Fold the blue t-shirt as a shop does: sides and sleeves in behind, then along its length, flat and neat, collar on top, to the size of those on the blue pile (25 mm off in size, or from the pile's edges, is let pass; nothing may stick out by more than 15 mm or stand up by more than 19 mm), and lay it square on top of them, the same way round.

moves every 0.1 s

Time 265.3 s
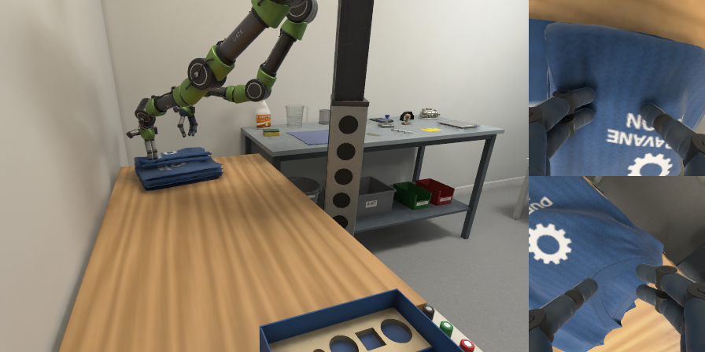C521 R404584621498599488543511590037t500472645i512526647m488526646e494531612 L372600575497600508450492586045t500531645i512470647m488470647e453510519

R499498498489519497500 Lm500501500
R499499498490517497500
R499499499491516497500
R499499499492514498500
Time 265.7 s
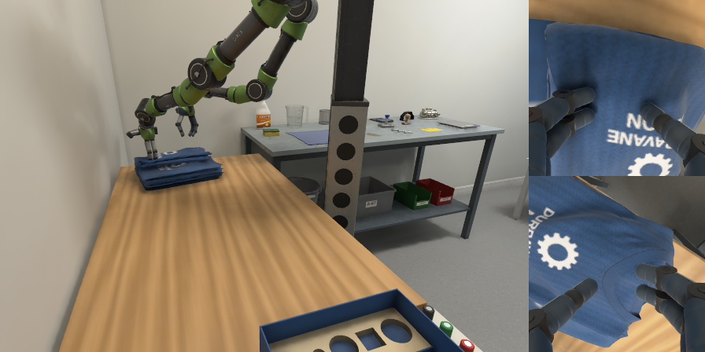C521 R403584620498598478559518578037t500472645i512526647m488526646e495531613 L372600575497600508450492586044t500531645i512470647m488471647e453510519

R500499499494512498500 Lm500499500
R500499499496508499500
hold
hold
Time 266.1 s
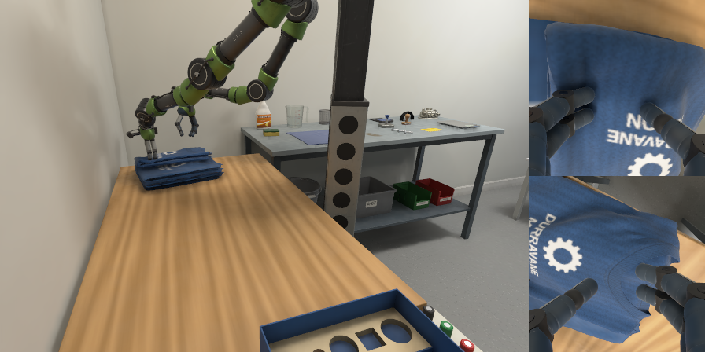C521 R403584620498597474566521572037t500472645i512526647m488526646e496532613 L372600575497600508450492586045t500531645i512470647m488470646e453510519

L502499498
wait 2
R503499494500501500500t500491500i500509500m500509500
R504499490501502499500t500483500i500517500m500518500
R506499484502503499500t500481500i500519500m500520500
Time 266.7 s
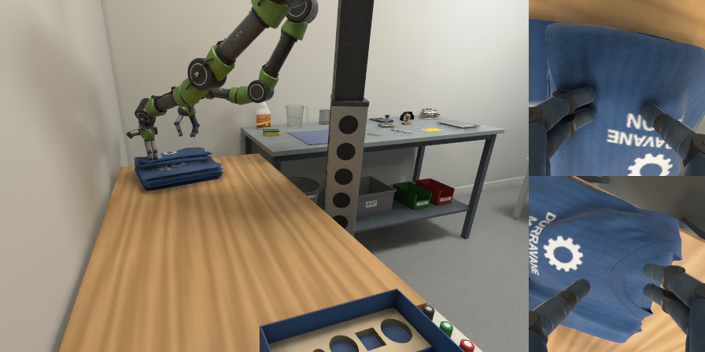C521 R404584619498597474567521571059t500461645i512537647m488537647e497532612 L372600575497600508450492586044t500531645i512470647m488470646e453510519

R507498481502504498500
R509498478503504498500
R509499476503504498500m500502500
R510500475503505498500
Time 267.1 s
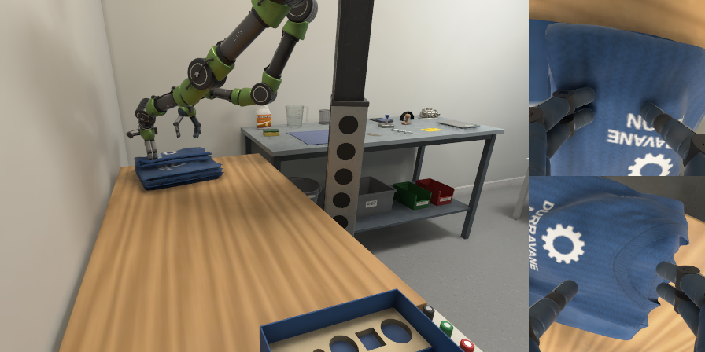C521 R406584613499597477571517569077t500452645i512546647m488547647e500535609 L372600575497600508450492586044t500531645i512470647m488470646e453510519

R510501473503505498500 Li500499500
R510501473503505498500
R510502473503505498500
R510503474503505497500
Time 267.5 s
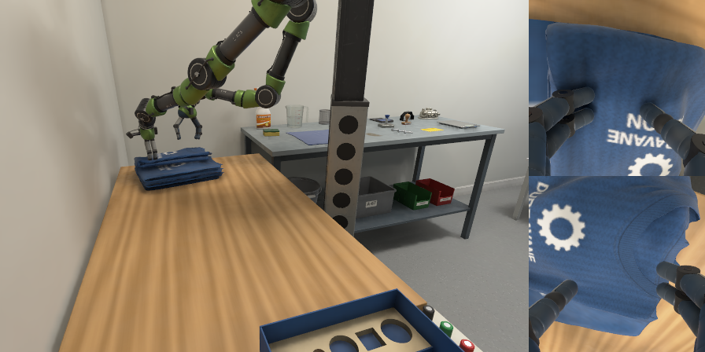C521 R409584605500598480575513565078t500452645i512546647m488547647e505537604 L372600575497600508450492586044t500531645i512470646m488470646e453510519

R510504474503505497500
R510505475503505497500 Lm500499501
R510506477503506498500
R509507479503506498500
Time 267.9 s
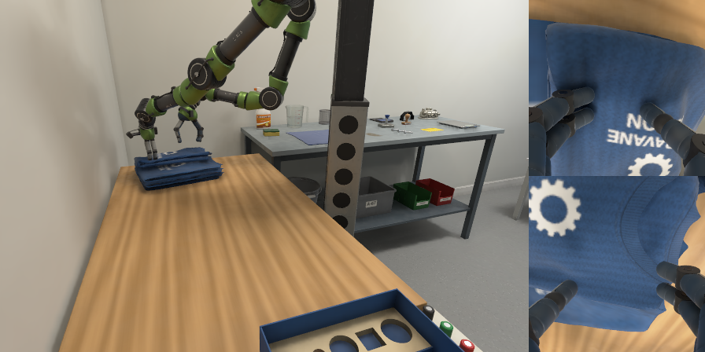C521 R412586597502599484579509561078t500452645i512546647m488547647e509539601 L372600575497600508450492586044t500531645i512470646m488470647e453510519

R509507480503506498500
R508508482503505498500
R507509484503505498500 Li500499501m500499500
R507509486503505498500
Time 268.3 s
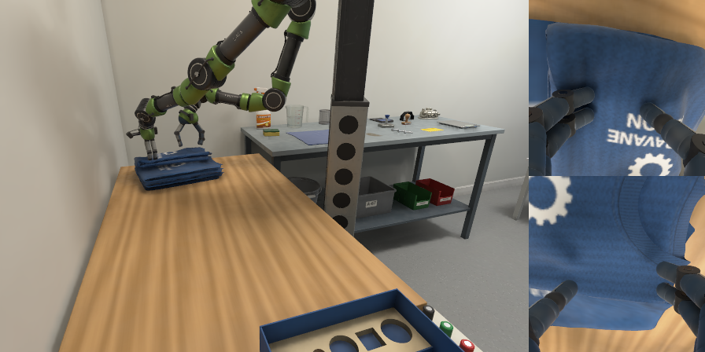C521 R414589592503599487582505557078t500452645i512546647m488547647e512540598 L372600575497600508450492586044t500531645i512470647m488470647e453510519

R506509487503505498500
R505508489503504498500
R504508491503504498500
R504508492503504498500
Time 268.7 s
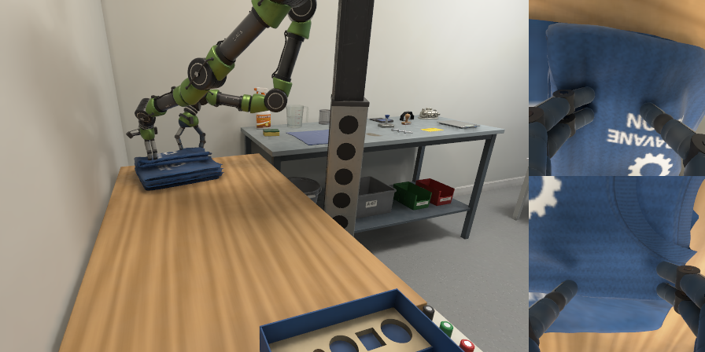C521 R415592589505599490585501553078t500452645i512546647m488547647e514540597 L372600575497600508450492586044t500531645i512470647m488470647e453510519

R504507494502504498500 Lm500499500
hold
Li500499500
hold
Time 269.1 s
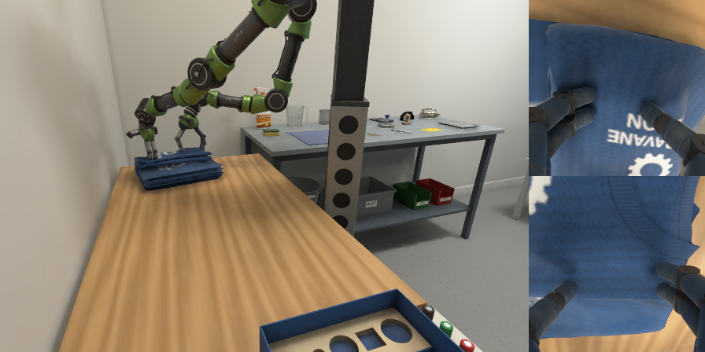C521 R416593588506599491586499550078t500452645i512546647m488547647e514541596 L372600575497600508450492586044t500531645i512470647m488470647e453510519

R501500499
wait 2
R500501498 Li500499500
R499502497
R498504497 Lm500498500
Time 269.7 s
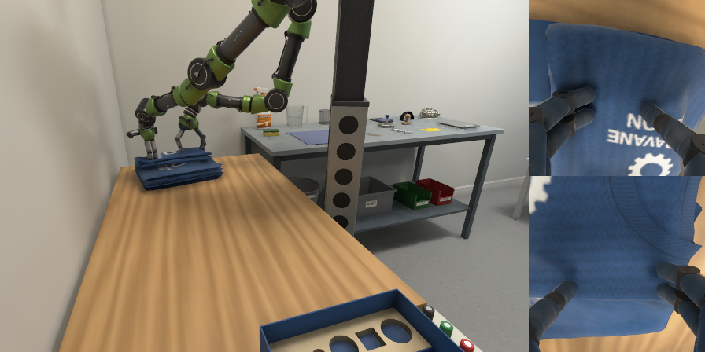C521 R416594587506599491586499550078t500452645i512546647m488547647e514541596 L372600575497600508450492586044t500531645i512470647m488470647e453510519

R498505496
R498506497 L502500499
R498507497
R499508498
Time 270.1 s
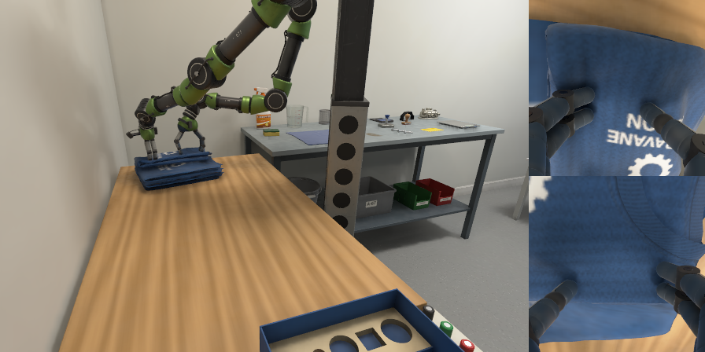C521 R415596587506599491586499550078t500452645i512546647m488547647e513540596 L372600575497600508450492586045t500531645i512470647m488470646e453510519

R500509499
R500509499 Lm500499500
R500509500
R501508500 L502500499
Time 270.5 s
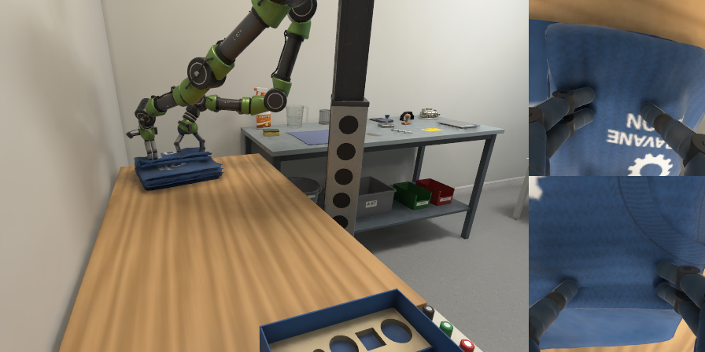C521 R415599586506599491586499550078t500452645i512546647m488547647e513540596 L372600575497600508450492586045t500531645i512470646m488470646e453509519

R501506500
hold
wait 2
Ri500501500
hold
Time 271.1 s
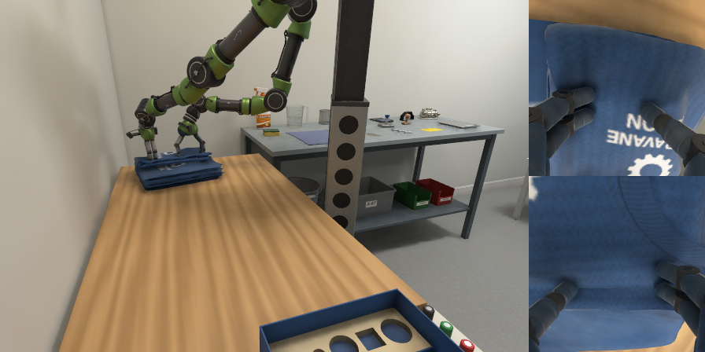C521 R415600587506599491586499550078t500452645i512547647m488547647e513540596 L372600575497600508450492586045t500531645i512470646m488470647e452509520

Lm500499501
hold
R501502500t500500501
R501504500 L503501499
hold
Ri500501500
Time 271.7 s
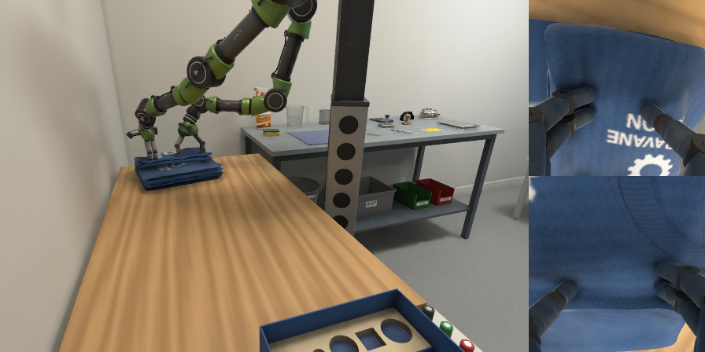C521 R415601587506599491586499550078t500452646i512547646m488547647e513540596 L372600575497600508450492586045t500531645i512470646m488470647e452509520

R501502498 L503500497
R502501497 L504500496m500499500
R503501496 L505500494
R504501495t500500499 L505501493
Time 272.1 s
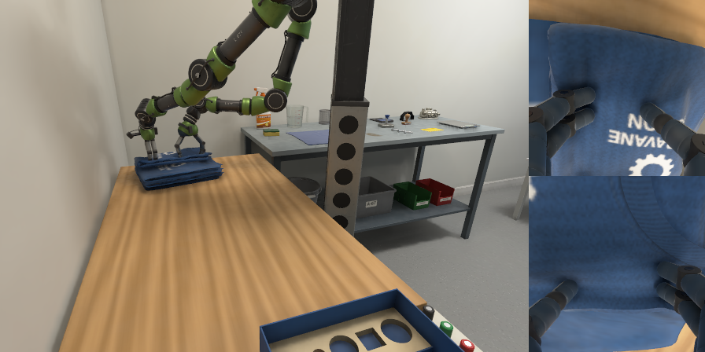C521 R415601586506599491586499550078t500452646i512547646m488547647e513540596 L373600574497600508450492586044t500531645i512471646m488471646e454511519

R505501493500499500500 L506500492
R505501492 L506500491500499500500i500498501
R506501491 L507500490
R506501491500499500500 L507500490i500497501
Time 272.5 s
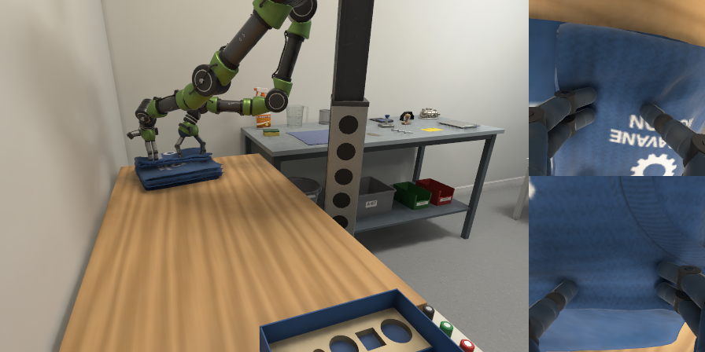C521 R416601584506599491586499551078t500452645i512547646m488547647e514541596 L374600572497600508449492586043t500531645i512472646m488471646e457515517

R506501491 L507500490500499500500m500497501
R506501491500499500500t500499500i500501501 L507501490i500496501
R506501491 L506500490500499500500
R505501492500499500500 L506501491
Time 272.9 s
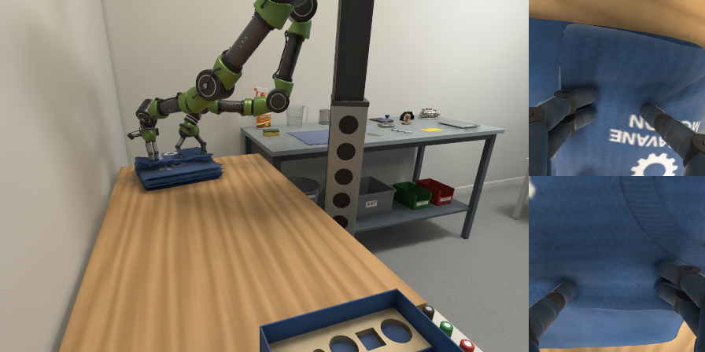C521 R417601582506599491586499552079t500452645i512548647m488547647e516541595 L375600570497600508449492585044t500531645i512471647m488471647e460519514

R505501493t500500501 L505500492
R504501494i500499500 L504501493i500496500
R504501495 L503501494m500497500
Lt500499500i500495500
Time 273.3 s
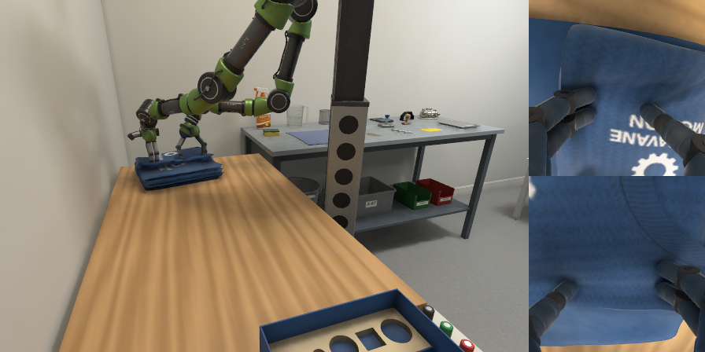C521 R418601581506599492585499552078t500452646i512547647m488547647e516541595 L376600568497600508448492585044t500531645i512471646m488471646e462521513

L502500497i500495501
hold
Lm500497501
Rm500501500
hold
Rt500500499
Ri500500499
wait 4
Rt500500501i500499501
hold
Lm500498500
Rm500500501
hold
Lt500500501i500497501
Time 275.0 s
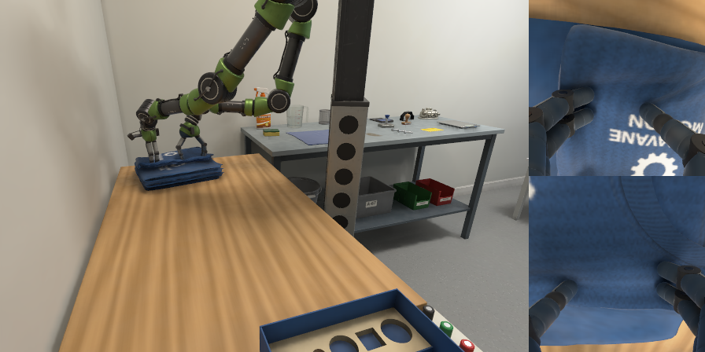C521 R418601581506599492585499552078t500452646i512547647m488547647e516541595 L376600568497600508448492585045t500531646i512470647m488470646e462521513

R501501499m500500499 L501501499
R501501500m500500499 L500501501
R500501501 L499501502t500500499
R499501502 L499500503t500500499i500497500
R498501503 L498500504
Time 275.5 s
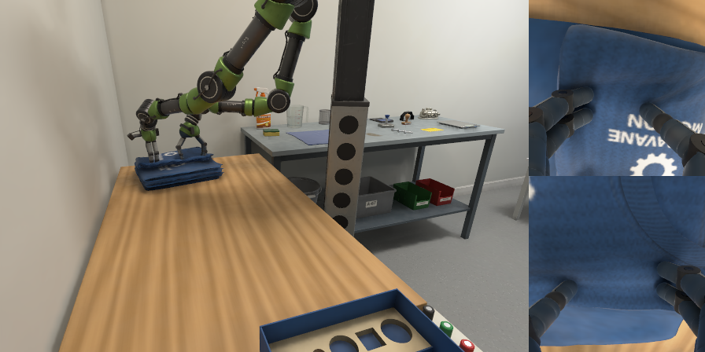C521 R418601581506599491585499552078t500452646i512547647m488547646e516541595 L376600568497600508448492585046t500531646i512469647m488469647e461520513

R498501504 L498501505
R498501505500501500500t500500499 L498500506m500499500
R498501505 L498500506t500496500i500503500m500503500
R498501505 L498500505501501500500t500493499i500507499m500507499
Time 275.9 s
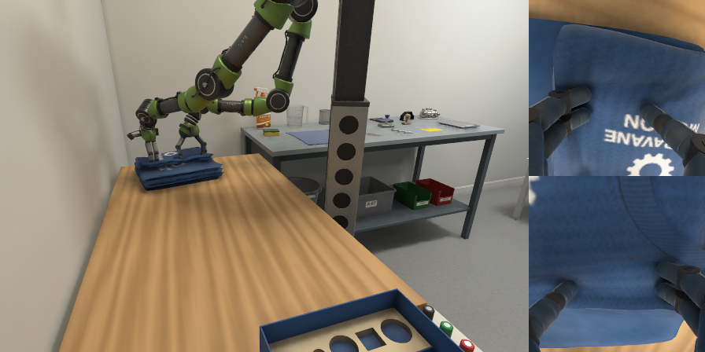C521 R417601582506599491586499552078t500452645i512547647m488547646e515541595 L375600570497600507448492585047t500531645i512467647m488467647e459518515

L499500504t500492498i500509499m500508499
Lt500495499i500507499
hold
R500501501t500500501m500500501 L501500501500500501500t500500501
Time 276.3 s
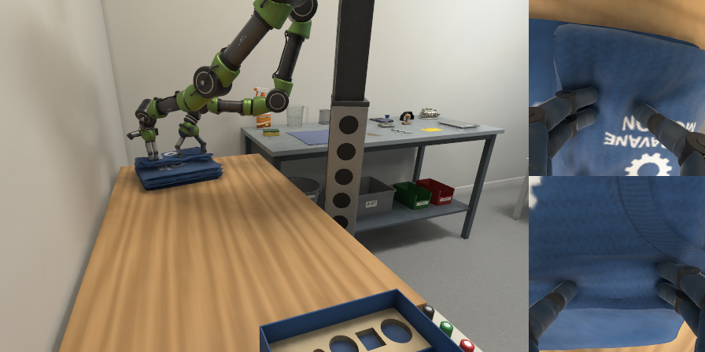C521 R417601583507599491586499551078t500452645i512547647m488547646e515541595 L375601571498600508449492586033t500523644i512473646m488473646e458516516

hold
Lt500501501
Li500501500
Lt500501500
Lm500501501
Li500501501m500500501
Rm500500499
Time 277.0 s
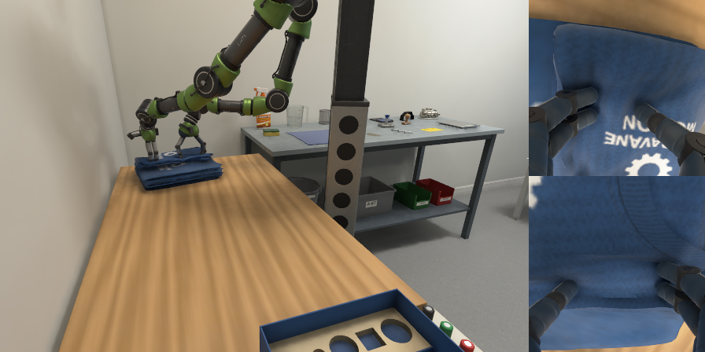C521 R417601583506599491586499551078t500452646i512547647m488547647e515541595 L374600571497600508449492586035t500525645i512473647m488473647e458516516

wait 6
R501499500i500499500m500498501 L501499500
R501491500t500509500i500491500m500490501 L501490500
R501482500t500512500i500488500m500487500 L501481500t500501501i500501500
R500475500t500511500i500488500m500488500 L501474500t500502501m500501500
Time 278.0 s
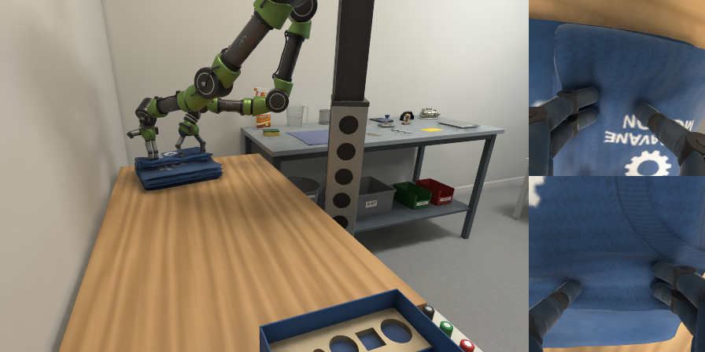C521 R417599583506599491586499551065t500458646i512541647m488540647e515541595 L374599571497600508449492586035t500525645i512474647m488473647e459518515

R501474500500499500500t500512500i500488500m500488500 L502473499t500502500
R501479500501496500500t500502500i500499500m500499500 L502479498501500500500
R501486499501491500500t500510498i500493499m500492499 L502486498
R501493499502487501500t500504500i500496500m500496500 L502492498502499500500
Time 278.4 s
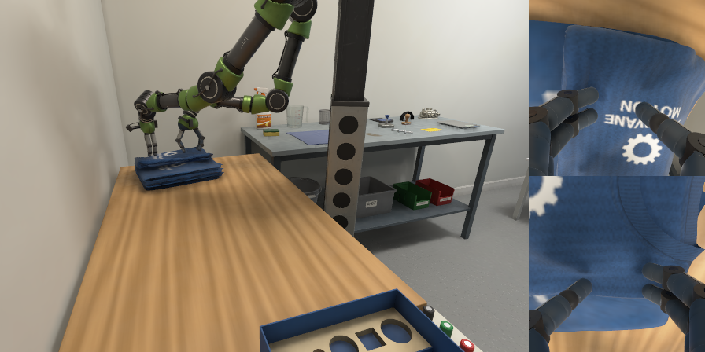C521 R417593584506599492584499554048t500467646i512532647m488532647e515541595 L375592571497600508449491586036t500527645i512474647m488474647e462520514

R501495499502484501500t500505500i500495500m500495500 L502494498
R501497499503482501500t500502500i500498500 L503495496502499501500
R501496499503481501500t500511497i500492498m500492498 L504495494503499501500
R502496498503480501500t500501500i500498500m500499500 L505496491503499501500
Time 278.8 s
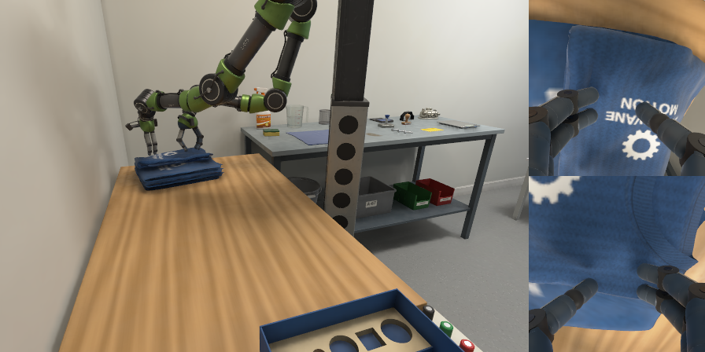C521 R417592584506600496573498568035t500474645i512527646m488526646e513540595 L375590570496599510448489585036t500527645i512474647m488474647e464522512

R503496498503480502500t500504499i500496499m500496499 L506497489503499501500
R503496497503479502500t500495502i500502501m500503501 L508498487503499501500
R503497498504478502500t500497501 L510500485
R504497497504477501500 L510500484503499501500
